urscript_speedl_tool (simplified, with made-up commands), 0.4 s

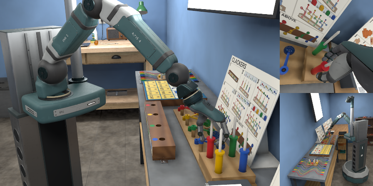R 219 436 808, 0 100 0, 89 0 -45, 35, tips 16 20 125, 24 70 126, 6 70 125. Base. Camera 541, -1 32 95, 100 2 0

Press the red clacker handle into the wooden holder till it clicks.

speedl(in_tool([0.000, 0.000, 0.008, 0.00, 0.00, 0.00]), a=5)
rq_move(201)
set_thumb([-0.001, 0.014, 0.000])
set_index([0.000, -0.018, 0.000])
set_middle([0.000, -0.015, 0.000])
set_base([0.000, 0.000, 0.000])
